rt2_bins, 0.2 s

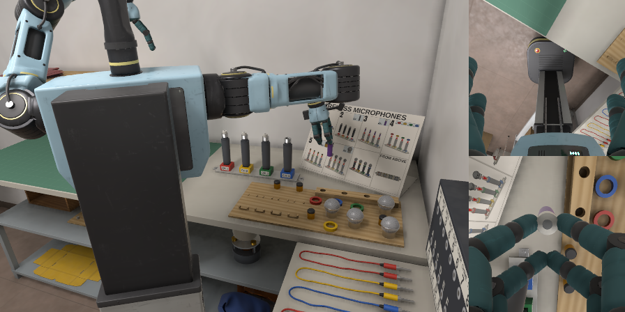R 376 -594 978, -11 -23 -97, -89 46 -1, 13, tips 18 -14 130, 19 15 131, -19 6 128, -19 -6 128. L 482 38 1338, 0 0 -100, 0 -100 0, 112, tips 19 66 131, 19 -66 131, -19 -66 131, -19 66 131. Base. Camera -713 -133 1441, 91 -11 -40, -14 -99 -6

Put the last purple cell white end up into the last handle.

0 154 152 141 128 128 131 255 128 128 128 128 128 128 128 128 128 128 128 128 128 128 128 128 128 128 0 128 128 128 128 128 128 128 128 128 128 128 128 128 128 128
